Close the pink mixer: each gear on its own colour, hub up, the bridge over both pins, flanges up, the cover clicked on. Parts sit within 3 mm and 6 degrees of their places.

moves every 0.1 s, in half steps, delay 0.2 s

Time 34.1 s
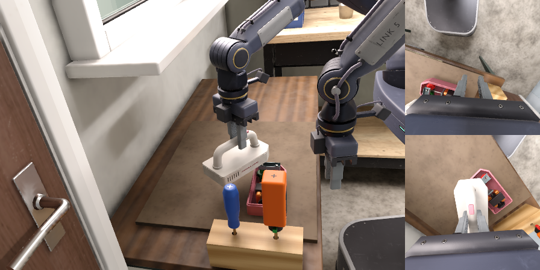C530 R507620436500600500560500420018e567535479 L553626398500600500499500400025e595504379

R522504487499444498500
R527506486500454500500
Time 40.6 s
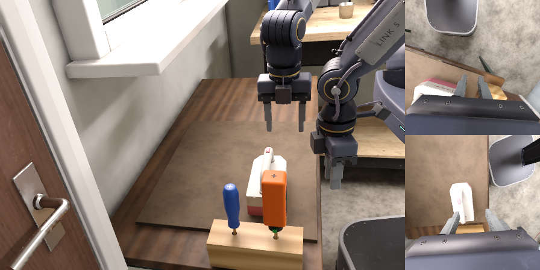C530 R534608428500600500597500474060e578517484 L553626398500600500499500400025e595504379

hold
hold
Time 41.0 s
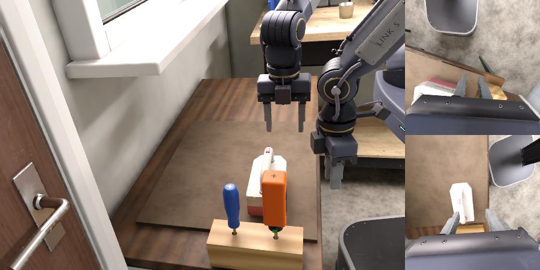C530 R534608428500600500597500474060e578517484 L553626398500600500499500400025e595504379

hold
hold
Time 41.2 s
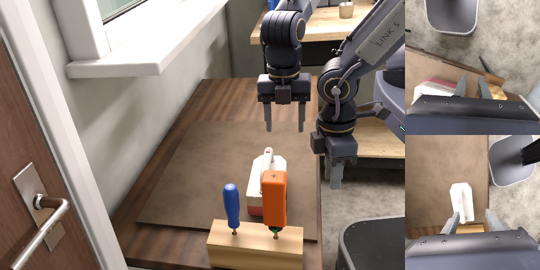C530 R534608428500600500597500474060e578517484 L553626398500600500499500400025e595504379

hold
hold
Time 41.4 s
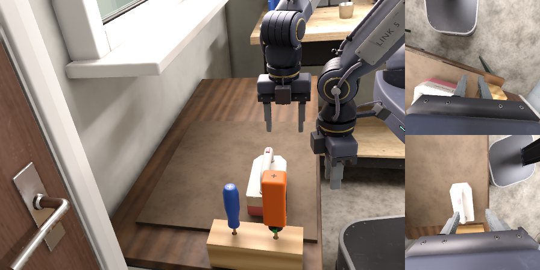C530 R534608428500600500597500474060e578517484 L553626398500600500499500400025e595504379

done
